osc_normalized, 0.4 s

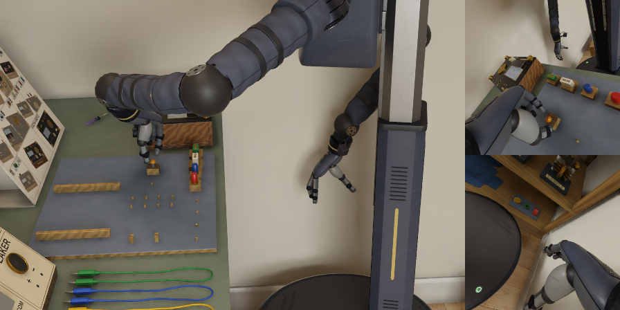R 70 -264 533, -33 -3 -94, 94 7 -33, 96, tips 15 -12 123, 21 106 124, 4 106 125, -13 107 122, -28 104 102. L 451 228 876, 0 1 -100, 26 97 1, 14, tips 15 -26 124, 15 -67 126, 6 -44 75, -10 -40 66, -21 -39 59. Base. Camera -102 1770 1658, 20 -88 -44, -98 -21 -4

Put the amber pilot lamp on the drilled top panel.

[0.000, 0.000, 0.000, 0.000, 0.000, 0.000, -1.00, 0.000, 0.000, 0.000, 0.000, 0.000, 0.000, 0.000, 0.000, 0.000, 0.000, 0.000, 0.000, 0.000, 0.000, 0.000, -0.007, 0.000, -0.097, -0.003, 0.005, -0.006, 0.71, 0.000, 0.000, 0.000, 0.000, 0.000, 0.000, 0.000, 0.000, 0.000, 0.000, 0.000, 0.000, 0.000, 0.000, 0.000, 0.000, 0.000, 0.000]
